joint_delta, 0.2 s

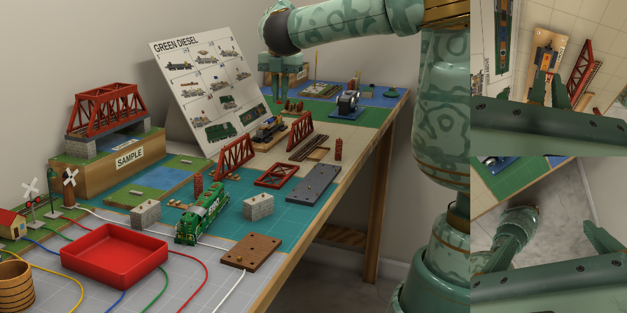R joints 22 128 -17 128 147 -85 46, 296 -416 292, 0 0 -100, 0 -100 0, 110. L joints 79 7 -78 67 109 -113 22, 530 17 102, -1 -1 -100, -96 -28 2, 12. Torso joints 369. Base. Camera -235 1107 421, 61 -72 -34, -76 -65 0

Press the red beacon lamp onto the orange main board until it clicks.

R500500501501501500500500 L484460504434455530443488 B500500500
